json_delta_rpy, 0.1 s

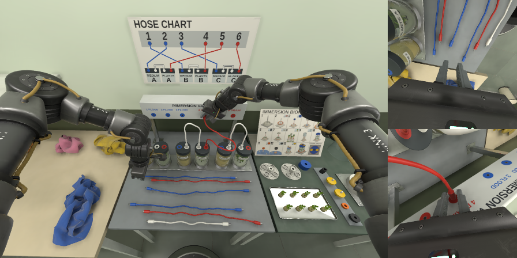R 728 -60 282, 40 42 -81, 2 88 47, 22. L 444 227 179, 0 17 -98, -100 2 0, 21. Base. Head 0 45. Camera 131 0 781, 71 0 -70, 0 -100 0

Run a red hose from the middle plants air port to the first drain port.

{"right": {"grip": 0.25}}
